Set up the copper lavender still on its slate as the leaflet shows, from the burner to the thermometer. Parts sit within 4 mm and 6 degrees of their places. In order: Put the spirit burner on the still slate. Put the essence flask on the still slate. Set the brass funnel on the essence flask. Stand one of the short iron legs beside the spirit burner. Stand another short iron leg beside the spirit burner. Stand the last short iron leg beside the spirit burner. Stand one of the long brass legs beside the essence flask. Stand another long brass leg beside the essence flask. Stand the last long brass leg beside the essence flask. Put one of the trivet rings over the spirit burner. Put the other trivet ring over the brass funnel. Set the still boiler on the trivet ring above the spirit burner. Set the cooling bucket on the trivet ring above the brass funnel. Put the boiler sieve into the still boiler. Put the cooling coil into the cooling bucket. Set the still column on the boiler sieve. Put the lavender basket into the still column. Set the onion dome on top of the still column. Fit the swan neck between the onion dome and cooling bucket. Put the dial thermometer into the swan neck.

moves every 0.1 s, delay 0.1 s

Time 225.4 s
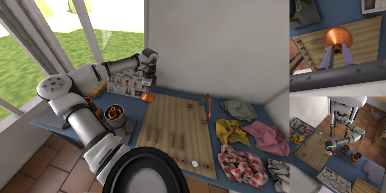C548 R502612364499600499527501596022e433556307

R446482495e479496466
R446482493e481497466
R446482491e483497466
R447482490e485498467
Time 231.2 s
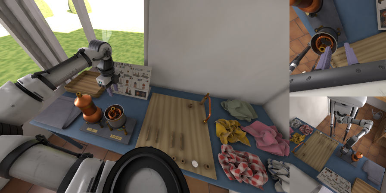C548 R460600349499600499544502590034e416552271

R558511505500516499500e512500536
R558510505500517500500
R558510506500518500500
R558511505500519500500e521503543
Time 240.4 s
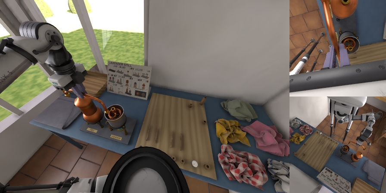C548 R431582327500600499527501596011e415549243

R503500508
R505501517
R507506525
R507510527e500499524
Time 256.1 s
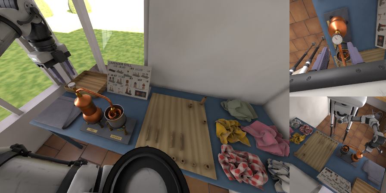C548 R413568344500600499528501596048e418542261

R538487489e501497495
R534493490e502495494
R521497494
hold
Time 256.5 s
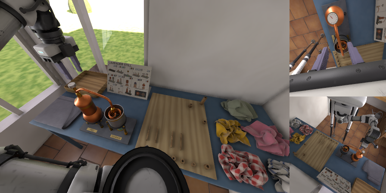C548 R427562340499600499528501596048e418541259

hold
R500501500500500499500
hold
hold
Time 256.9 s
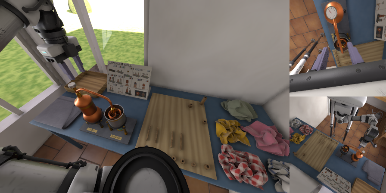C548 R429562340500600499528501596048e418541259

hold
hold
hold
hold
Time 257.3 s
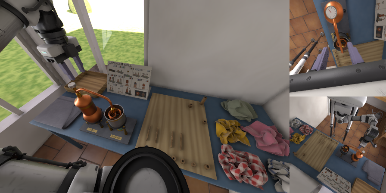C548 R429562339500600499528501596048e418541258

hold
hold
hold
hold
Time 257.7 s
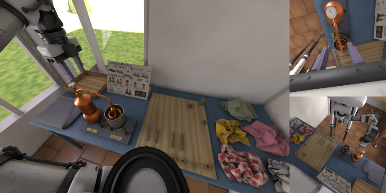C548 R429562339500600499528501596048e418541258

done
